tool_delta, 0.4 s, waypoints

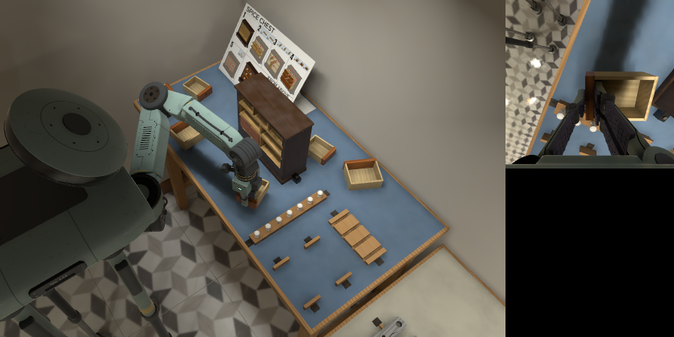R -20 1252 768, 0 100 0, 47 0 88, 12. Base. Camera 1339, 0 82 58, 100 0 0

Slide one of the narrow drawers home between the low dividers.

R595577389501501540488 B500500500
